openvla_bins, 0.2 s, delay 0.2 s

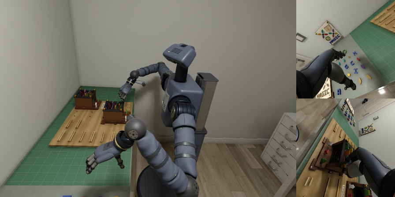R -202 12 1312, -43 78 46, -20 41 -89, 3, tips 15 35 124, 15 61 125, 7 45 64, -10 42 58, -22 41 53. L -160 261 637, -7 88 46, 100 4 7, 96, tips 15 12 123, 21 -106 124, 4 -106 125, -13 -107 122, -28 -104 102. Base. Camera 784, 7 -88 -46

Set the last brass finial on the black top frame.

128 128 128 128 128 128 17 128 125 128 128 131 128 128 128 128 128 128 128 128 128 128 128 128 128 128 128 128 255 128 128 128 128 128 128 128 128 128 128 128 128 128 128 128 128 128 128
